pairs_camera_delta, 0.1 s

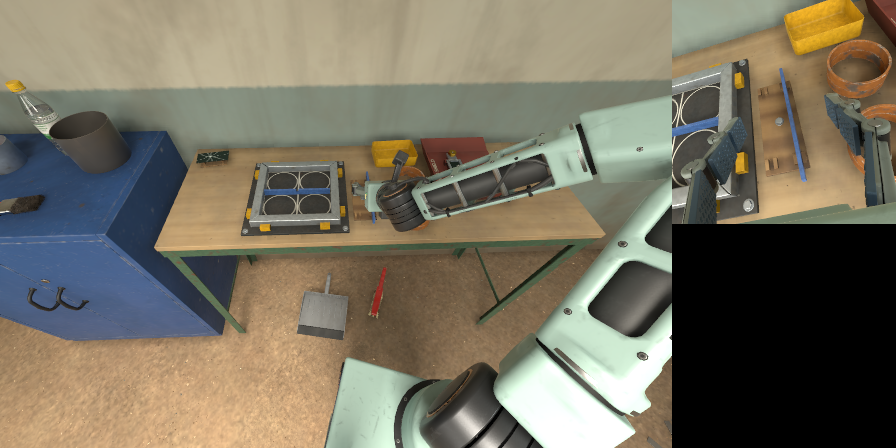R 108 -100 740, -3 -25 97, 100 -3 3, 92. Base. Camera 1454, 0 -61 -79

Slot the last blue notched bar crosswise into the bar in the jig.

position x=+0 y=+2 z=+18 rotation rx=-0.2 ry=+0.4 rz=-0.3 grip=-35 | base forward=+0 left=+0 turn_left=+0.0
